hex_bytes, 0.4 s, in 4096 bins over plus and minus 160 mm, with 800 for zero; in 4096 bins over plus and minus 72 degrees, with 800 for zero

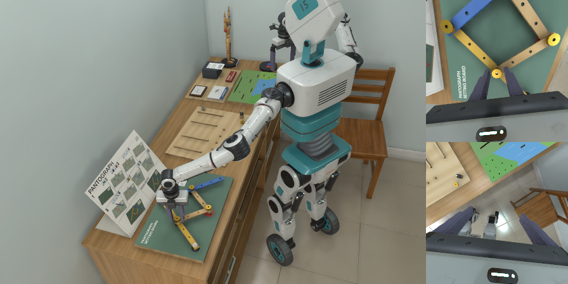R 311 1012 1778, 0 100 0, 84 0 53, 128. L -259 1280 960, -1 100 -1, 100 1 -5, 39. Base. Camera 1344, -5 66 75, 100 8 0

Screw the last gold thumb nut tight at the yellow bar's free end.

8008008008008008000008658256A2800800800B2F800800800
